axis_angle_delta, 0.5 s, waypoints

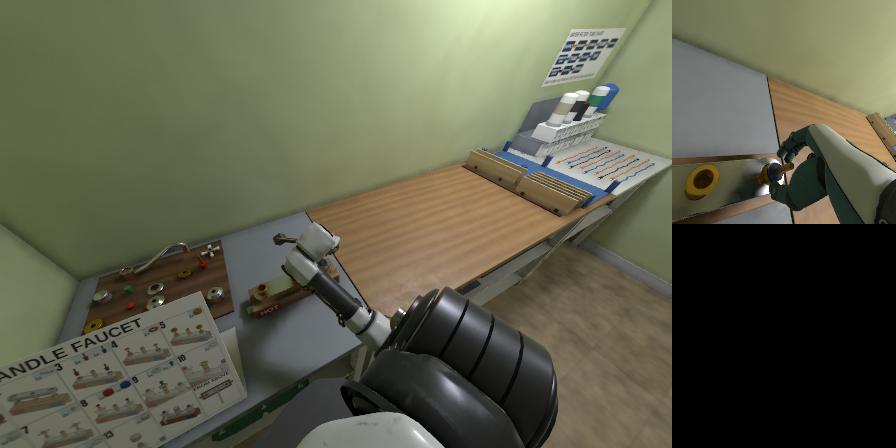R 394 -383 112, 0 0 -100, 57 -82 0, 34, tips 15 22 124, 24 72 126, 7 71 125, -10 41 65, -21 39 59. Base. Head -48 42. Camera 47 -66 689, 50 -55 -67, -74 -67 0

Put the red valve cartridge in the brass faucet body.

position: 3.5 -0.4 4.8; rotation: 0.01 -0.02 1.00 7.6; gripper: 4.0; thumb: 0.0 -0.3 0.0; index: 0.0 0.3 0.0; middle: 0.0 0.4 0.0; ring: 0.0 0.0 -0.1; little: 0.0 0.0 -0.1
base: 0.0 0.0 -0.1
head: 0.1 0.0
